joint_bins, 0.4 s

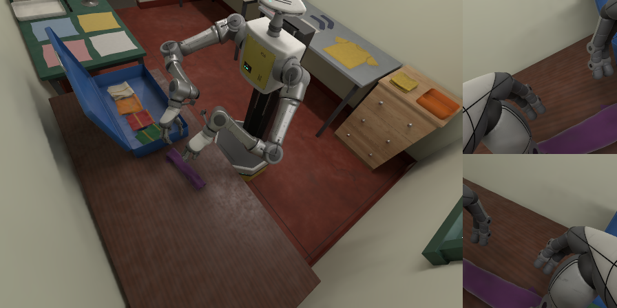R joints 66 31 -67 103 38 -65 84, 678 82 928, -2 36 -93, 98 18 5, 57, tips 13 14 134, 26 87 136, 7 87 135, -11 44 71. L joints 36 33 -29 118 18 -99 58, 659 208 924, 10 -7 -99, -98 -18 -9, 58, tips 12 -14 134, 26 -88 135, 7 -88 135, -11 -43 71. Torso joints 676. Base. Camera 926 662 1776, -42 -35 -84, -78 61 14

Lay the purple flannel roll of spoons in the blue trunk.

137 110 116 109 125 112 128 181 128 124 128 128 132 128 128 132 128 128 128 128 117 136 140 119 143 148 115 182 128 132 128 128 124 128 128 124 128 128 128 128 128 128 128 128
